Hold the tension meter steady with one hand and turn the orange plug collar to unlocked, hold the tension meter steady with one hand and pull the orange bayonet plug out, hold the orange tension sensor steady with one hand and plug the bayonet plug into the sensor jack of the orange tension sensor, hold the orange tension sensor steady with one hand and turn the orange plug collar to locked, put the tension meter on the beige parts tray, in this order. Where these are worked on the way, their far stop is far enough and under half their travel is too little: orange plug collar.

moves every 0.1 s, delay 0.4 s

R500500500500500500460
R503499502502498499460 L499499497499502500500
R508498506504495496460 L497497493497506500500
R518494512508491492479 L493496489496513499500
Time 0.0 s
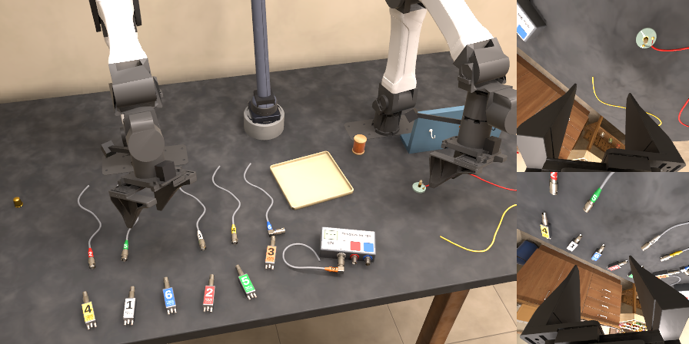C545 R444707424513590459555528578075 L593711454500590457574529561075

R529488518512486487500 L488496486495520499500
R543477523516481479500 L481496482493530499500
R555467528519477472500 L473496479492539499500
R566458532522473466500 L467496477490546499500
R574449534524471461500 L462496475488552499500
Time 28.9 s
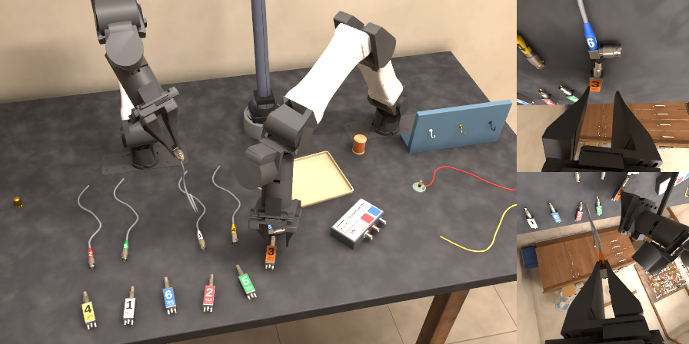C545 R462675435550566444583482553010 L501723424493582443599499488038

hold
hold
hold
hold
hold
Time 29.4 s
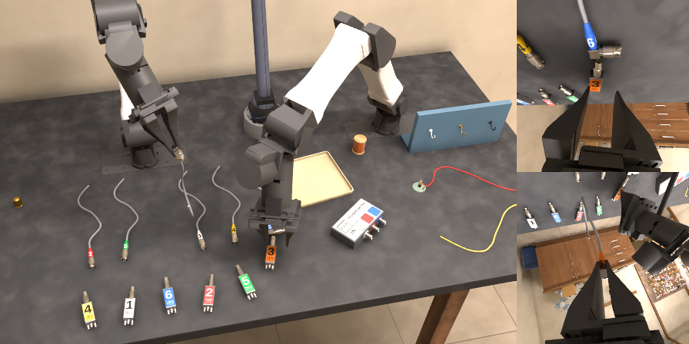C545 R462675435550566444583482553010 L501723424493582443599499488038

hold
hold
hold
hold
hold
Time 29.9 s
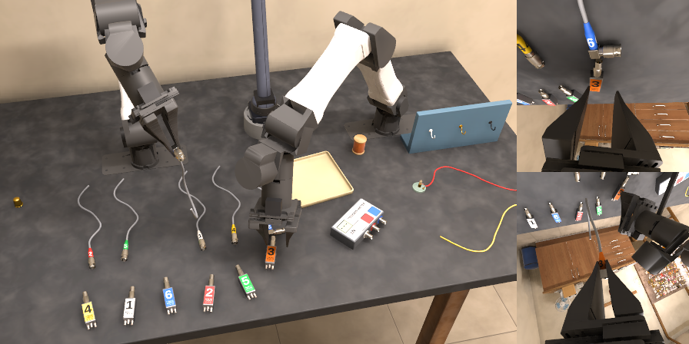C545 R462675435550566444583482553010 L501723424493582443599499488038

hold
hold
hold
hold
hold
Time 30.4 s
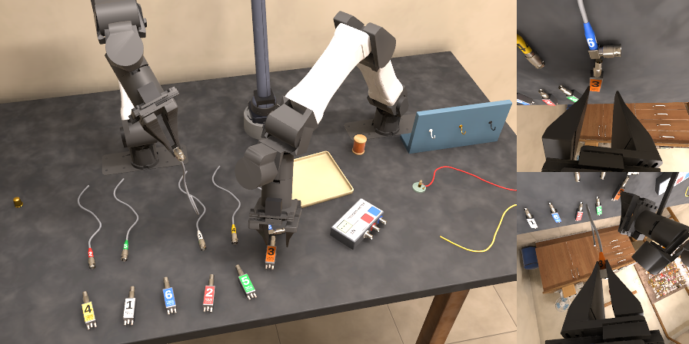C545 R462675435550566444583482553010 L501723424493582443599499488038

hold
hold
hold
hold
hold
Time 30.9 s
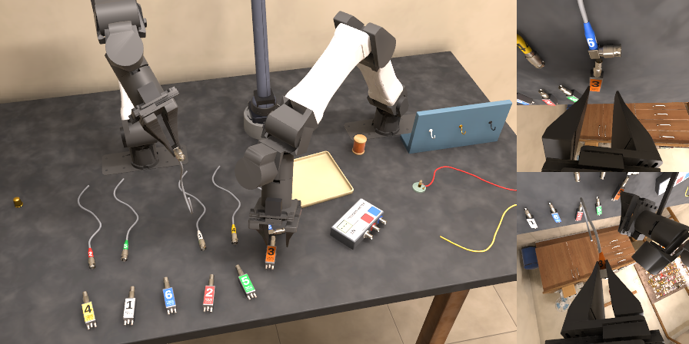C545 R462675435550566444583482553010 L501723424493582443599499488038

hold
hold
hold
hold
hold
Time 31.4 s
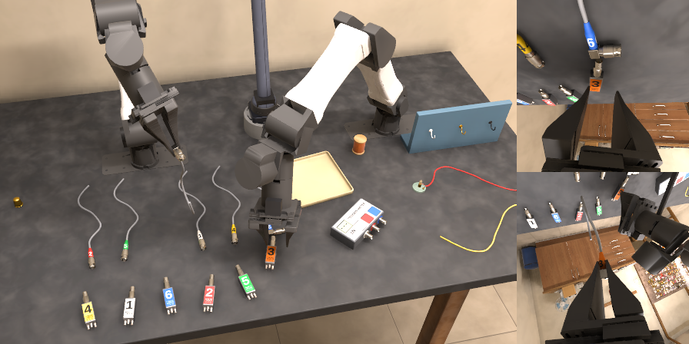C545 R462675435550566444583482553010 L501723424493582443599499488038

hold
hold
hold
hold
hold
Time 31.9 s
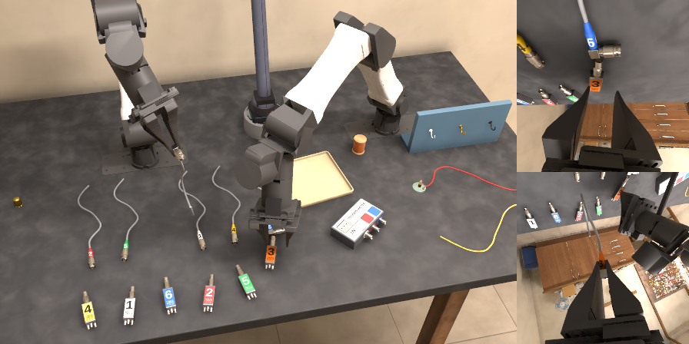C545 R462675435550566444583482553010 L501723424493582443599499488038

hold
hold
hold
hold
hold
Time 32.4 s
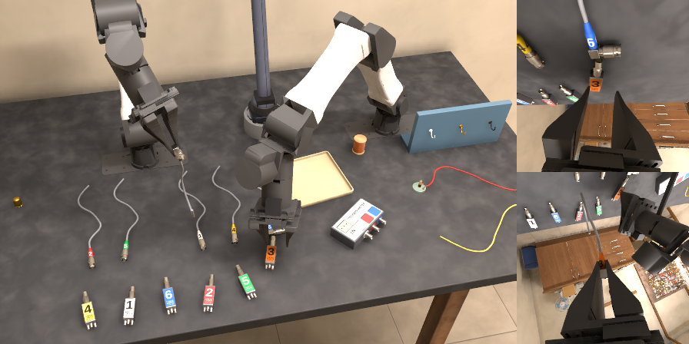C545 R462675435550566444583482553010 L501723424493582443599499488038

hold
hold
hold
hold
hold
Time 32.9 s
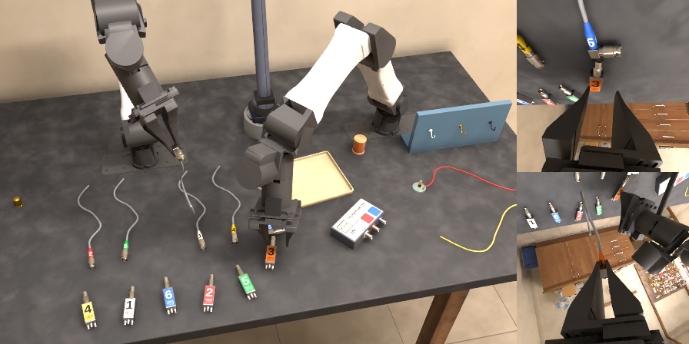C545 R462675435550566444583482553010 L501723424493582443599499488038

hold
hold
hold
hold
hold
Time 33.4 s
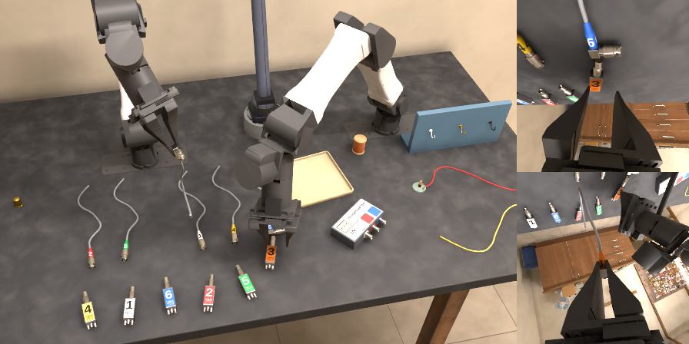C545 R462675435550566443583482553010 L501723424493582443599499488038

hold
hold
hold
hold
hold
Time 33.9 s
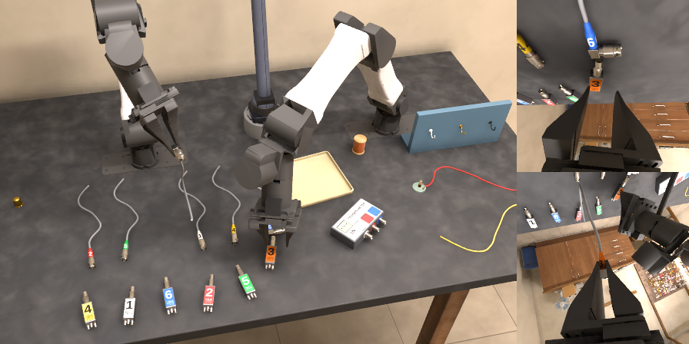C545 R462675435550566443583482553010 L501723424493582443599499488038

hold
hold
hold
hold
hold
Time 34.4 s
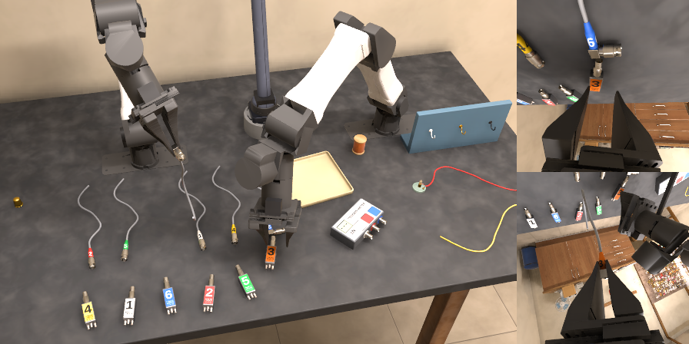C545 R462675435550566443583482553010 L501723424493582443599499488038

hold
hold
hold
hold
hold
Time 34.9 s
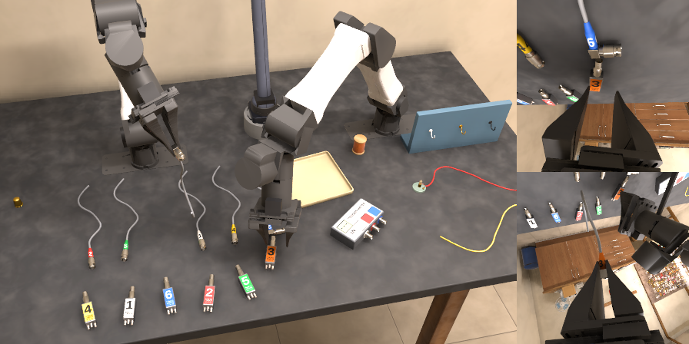C545 R462675435550566443583482553010 L501723424493582443599499488038

hold
hold
hold
hold
hold
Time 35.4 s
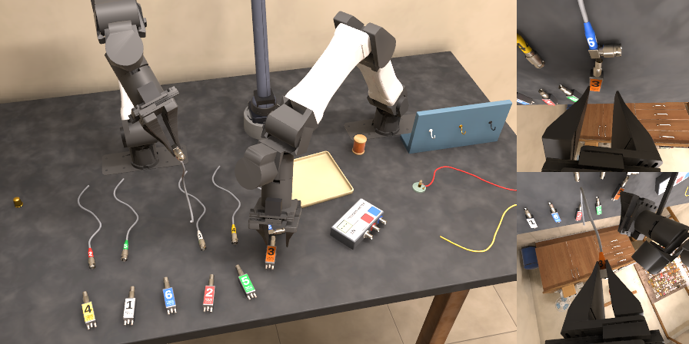C545 R462675435550566443583482553010 L501723424493582443599499488038

hold
hold
hold
hold
hold
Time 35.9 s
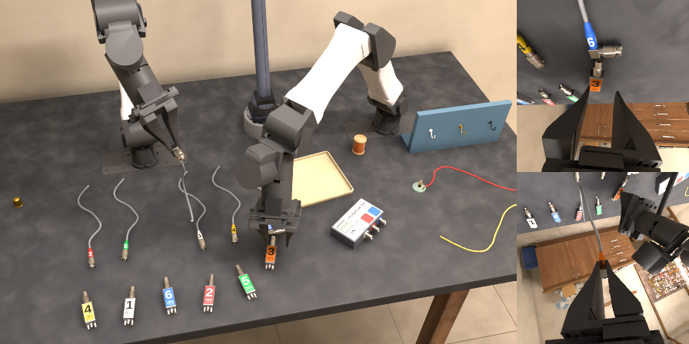C545 R462675435550566443583482553010 L501723424493582443599499488038

hold
hold
hold
hold
hold
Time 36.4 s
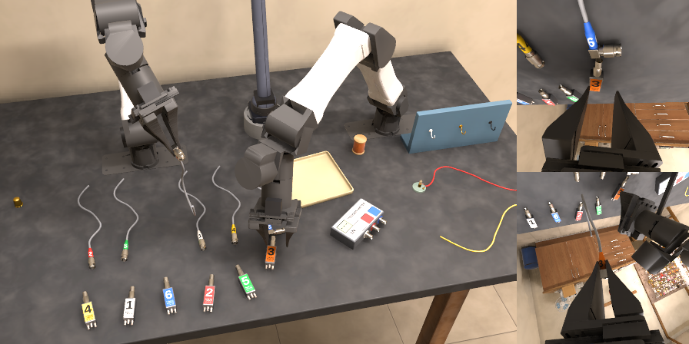C545 R462675435550566443583482553010 L501723424493582443599499488038

hold
hold
hold
hold
hold
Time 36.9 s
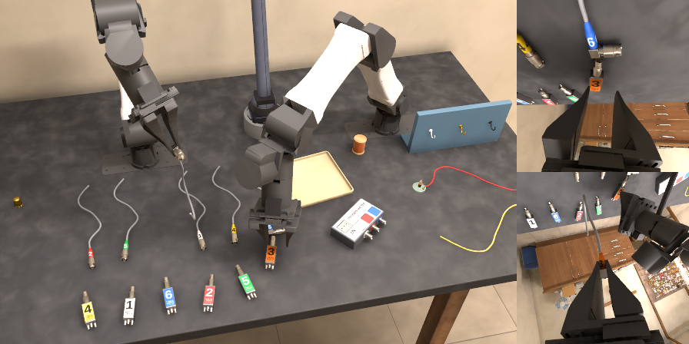C545 R462675435550566443583482553010 L501723424493582443599499488038

hold
hold
hold
hold
hold
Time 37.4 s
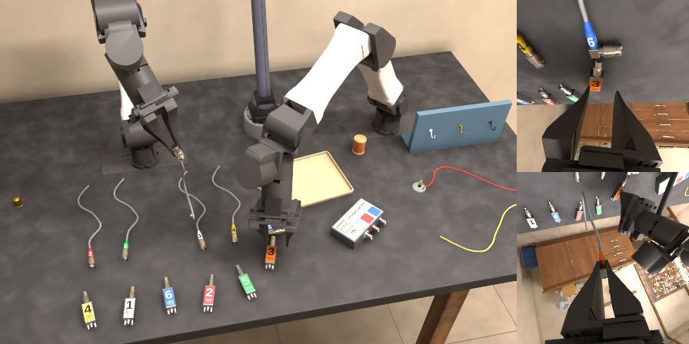C545 R462675435550566443583482553010 L501723424493582443599499488038

hold
hold
hold
hold
hold
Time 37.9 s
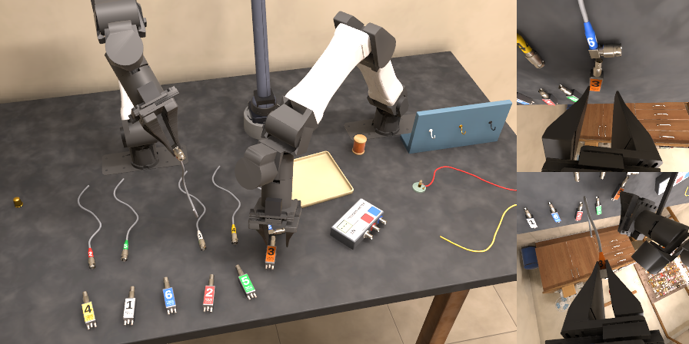C545 R462675435550566443583482553010 L501723424493582443599499488038

hold
hold
hold
hold
hold
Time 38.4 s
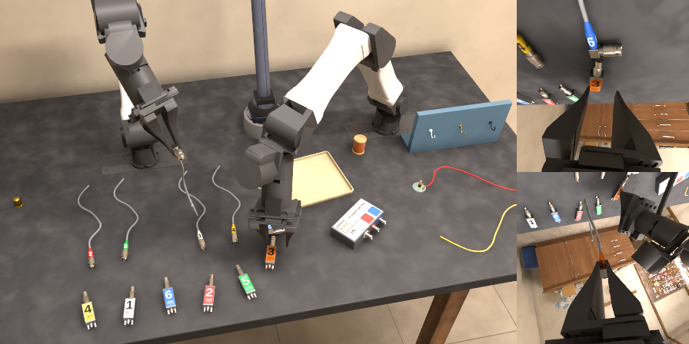C545 R462675435550566443583482553010 L501723424493582443599499488038

hold
hold
hold
hold
hold
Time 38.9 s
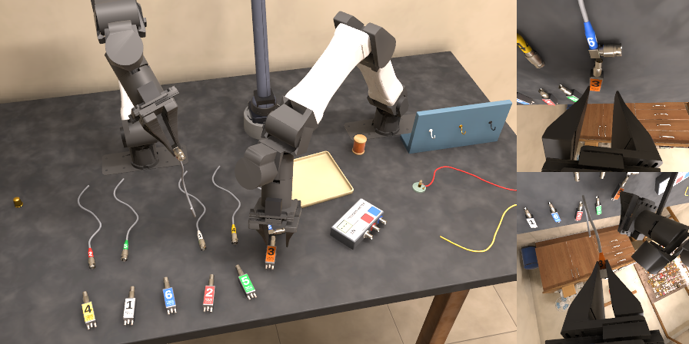C545 R462675435550566443583482553010 L501723424493582443599499488038

hold
hold
hold
hold
hold
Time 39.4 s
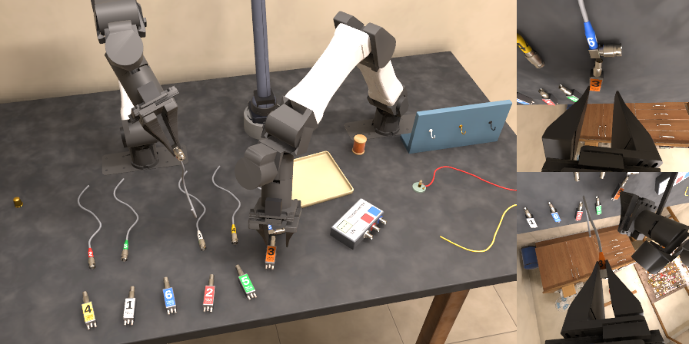C545 R462675435550566443583482553010 L501723424493582443599499488038

hold
L495494492495497503500
L489486487490496507500
L485487484487496510500
L485495484487496510500
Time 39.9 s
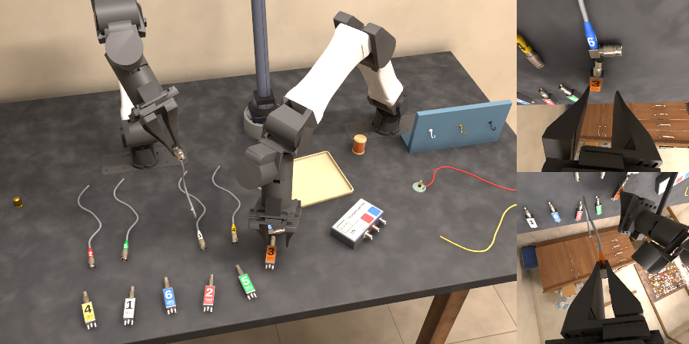C545 R462675435550566443583482553010 L501723424493582443599499488038

L491513489493498506500
L496526491498500503500
L498526492500500501500
L500526494
L502525498
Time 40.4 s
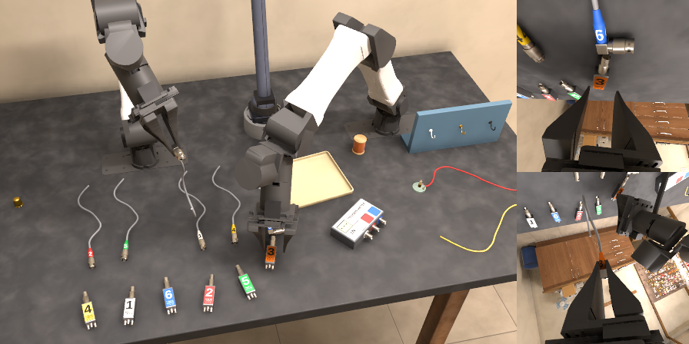C545 R462675435550566443583482553010 L499724421491578438599503490038

hold
L503514499
L502511498501501499462
hold
hold
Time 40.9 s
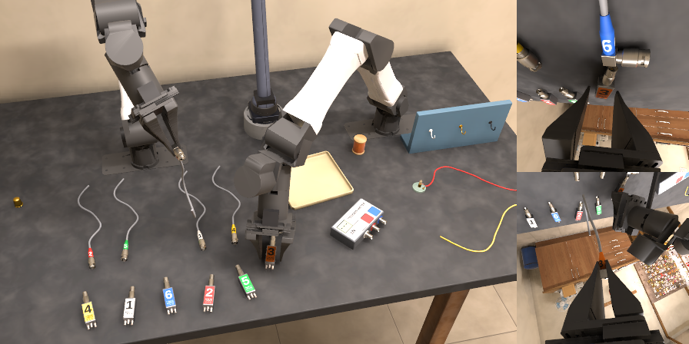C545 R462675435550566443583482553010 L498728419490577437599505490038

hold
hold
hold
hold
hold
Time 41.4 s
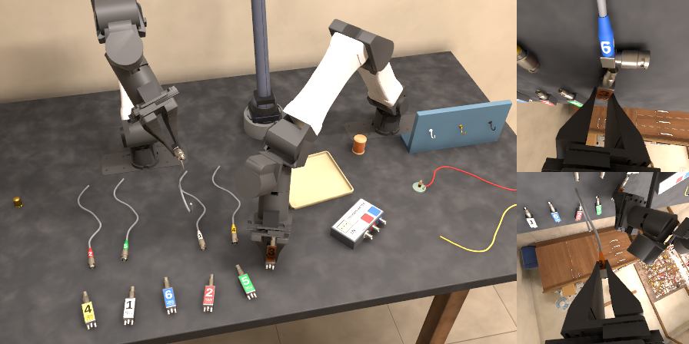C545 R462675435550566443583482553010 L498728419490576436599505490019

hold
hold
hold
hold
hold
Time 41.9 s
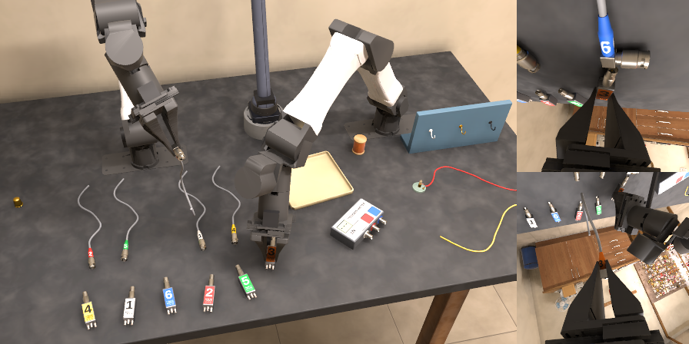C545 R462675435550566443583482553010 L498728419490576436599505490019

hold
hold
hold
hold
hold
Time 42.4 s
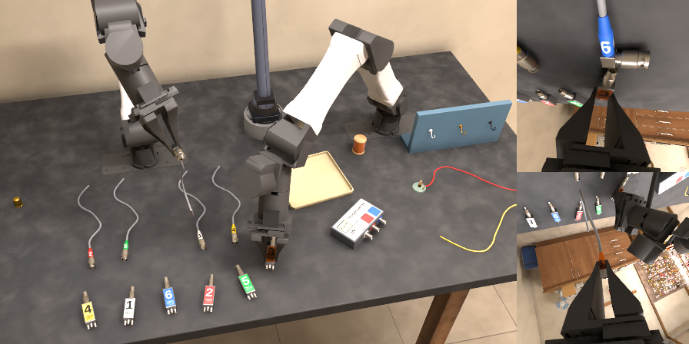C545 R462675435550566443583482553010 L498728419490576436599505490019

hold
hold
hold
hold
hold
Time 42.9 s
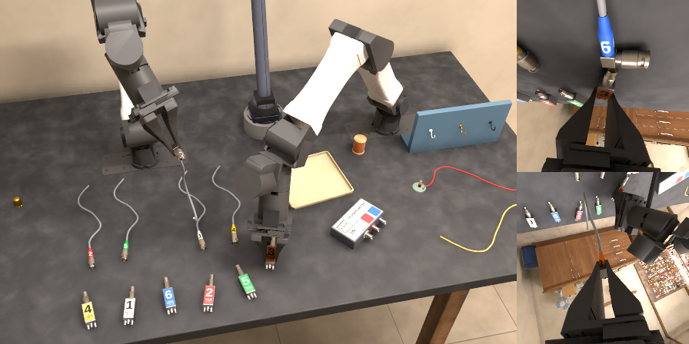C545 R462675435550566443583482553010 L498728419490576436599505490019

hold
hold
hold
hold
hold
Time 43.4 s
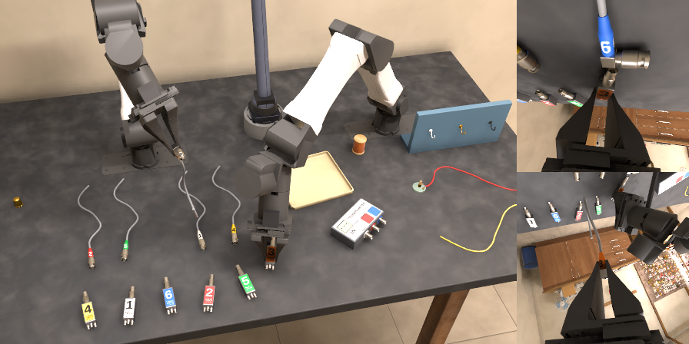C545 R462675435550566443583482553010 L498728419490576436599505490019

hold
hold
hold
hold
hold
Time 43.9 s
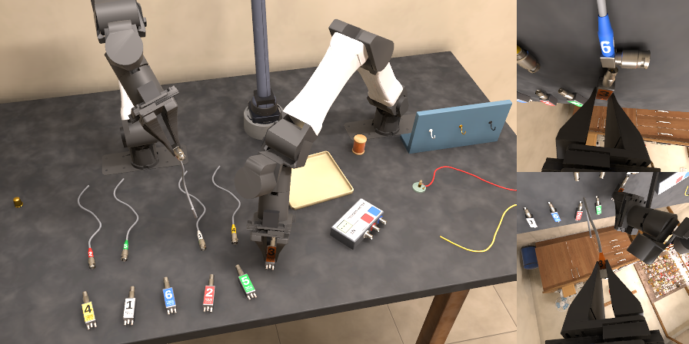C545 R462675435550566443583482553010 L498728419490576436599505490019

hold
hold
hold
hold
hold
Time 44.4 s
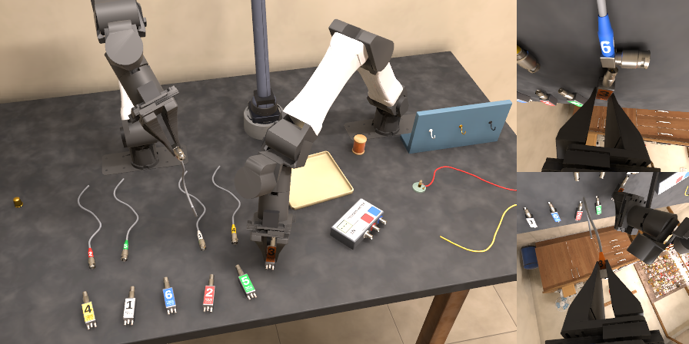C545 R462675435550566443583482553010 L498728419490576436599505490019

hold
hold
hold
hold
hold
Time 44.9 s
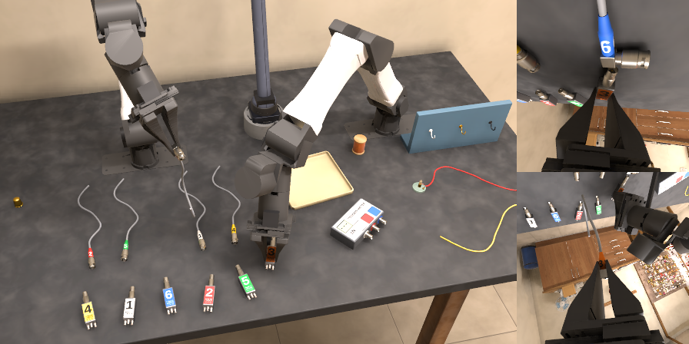C545 R462675435550566443583482553010 L498728419490576436599505490019

hold
R501493496498502499500 L499496501501500501500
R503493493498504499500 L497480501500500503500
R509491491498506499500 L497469501500498508500
R517490491498508498500 L499457500499497514500
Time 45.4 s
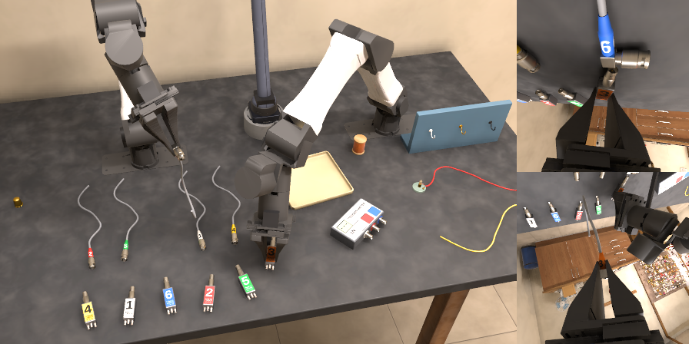C545 R462675435550566443583482553010 L498728419490576436599505490019

R530489493 L503436495495493524500
R539489494 L509415488491489535500
R544490495497506497500 L519407487488485543500
R547490495497506496500 L525409488487482548500
R547489495497507495500 L527416494487481551500
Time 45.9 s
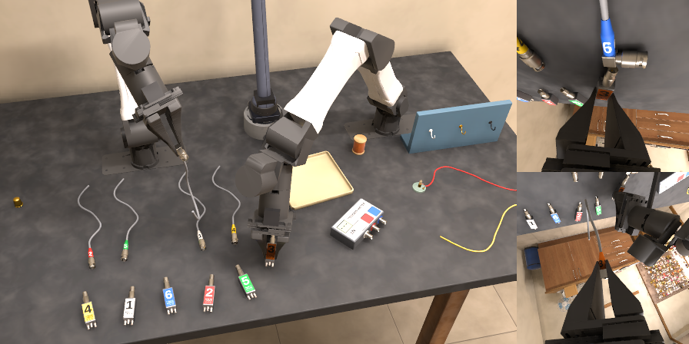C545 R465675435549567443584482551010 L498726420488577437599508491019

R548488496 L527424499488481554500
R549487496497507494500 L528425502488483556500
R550488496497507493500 L531422502486484557500
R550489496497506493500 L535416500484487558500
R551491496496506492500 L538414500482489556500
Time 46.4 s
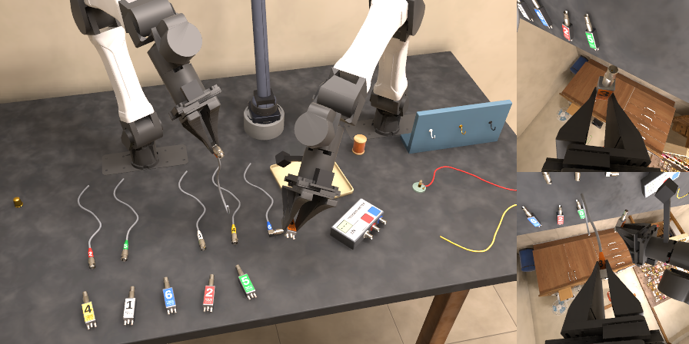C545 R479676437549567445583482552010 L508700417473561425589545504019

R552491497496505491500 L537422500482492550500
R553490498496505491500 L533435502484494541500
R552490498496504491500 L522452504487497530500
R550489498497503491500 L513466505
R544490496498502493500 L505476505493501512500
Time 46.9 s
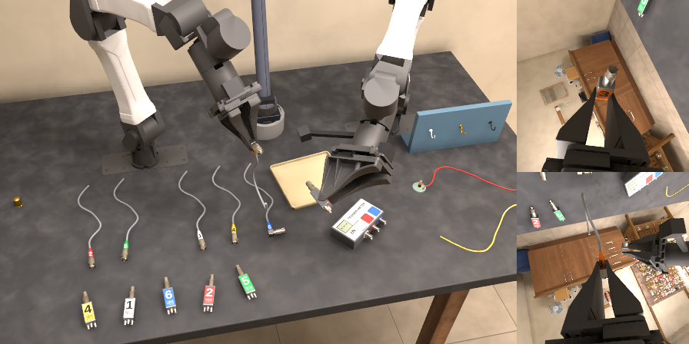C545 R498676440550566444584479551010 L527678418465529411544589512019

R538491493499501495500
R532492489499501497500
R526493486499500499500
R521494486
R516494488
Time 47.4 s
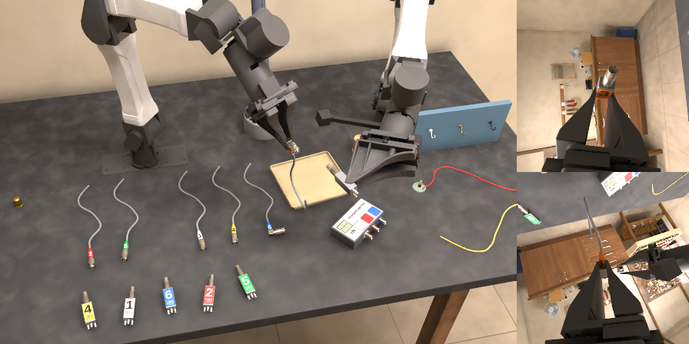C545 R514676442553563444582476551010 L535667418465510407518598504019

R511495492
R507495495
hold
hold
hold
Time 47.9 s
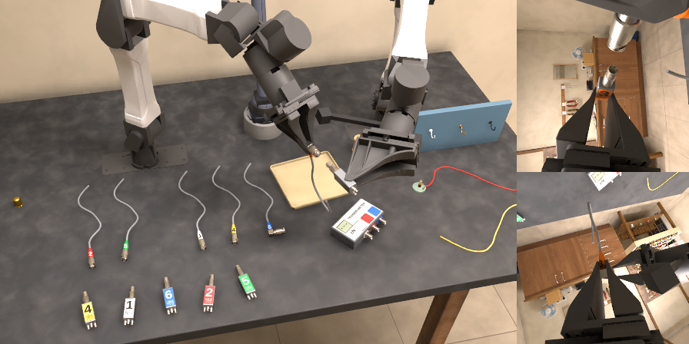C545 R522675438554563444582476551010 L534666418464509407516599503019

hold
hold
hold
hold
hold
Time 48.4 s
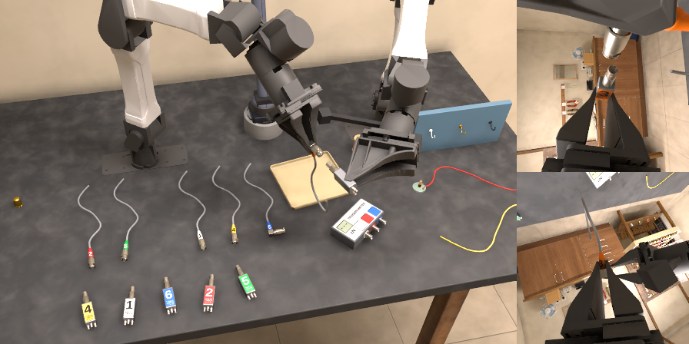C545 R523675437554562443582476551010 L534666418464509407516599503019

hold
hold
hold
hold
hold
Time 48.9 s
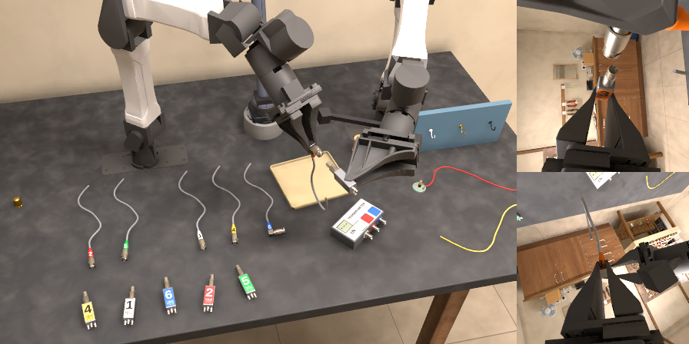C545 R523675438554563444582476551010 L534666418464509407516599503019

hold
hold
hold
hold
hold
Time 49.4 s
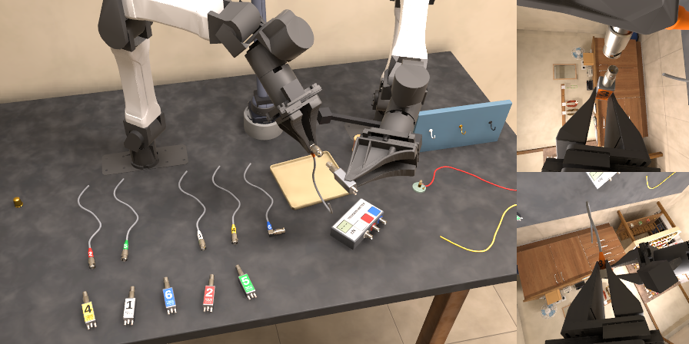C545 R523675438554563444582476551010 L534666418464509407516599503019

hold
hold
hold
hold
hold
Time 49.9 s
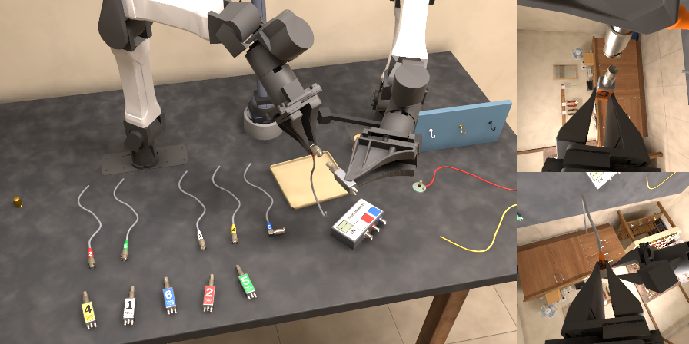C545 R523675438554563444582476551010 L534666418464509407516599503019

hold
hold
hold
hold
hold
